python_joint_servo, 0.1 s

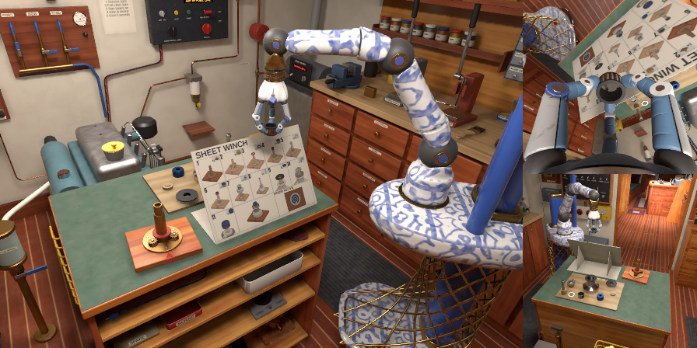R joints -7 28 1 64 1 87 29, 588 90 333, 1 0 -100, 93 -37 1, 37, tips 0 -26 146, 24 13 146, -23 13 146. Torso joints 571. Base. Camera 433 1101 793, 15 -84 -53, -98 -20 3
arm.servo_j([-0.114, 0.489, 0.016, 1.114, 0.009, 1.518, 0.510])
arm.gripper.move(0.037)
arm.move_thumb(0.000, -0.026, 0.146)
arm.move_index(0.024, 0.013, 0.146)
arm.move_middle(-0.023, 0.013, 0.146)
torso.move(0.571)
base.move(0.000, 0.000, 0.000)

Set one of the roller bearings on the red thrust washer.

arm.servo_j([-0.116, 0.492, 0.016, 1.110, 0.008, 1.520, 0.512])
arm.gripper.move(0.022)
arm.move_thumb(0.000, -0.012, 0.141)
arm.move_index(0.008, 0.003, 0.139)
arm.move_middle(-0.008, 0.004, 0.139)
base.move(0.014, 0.044, -0.004)
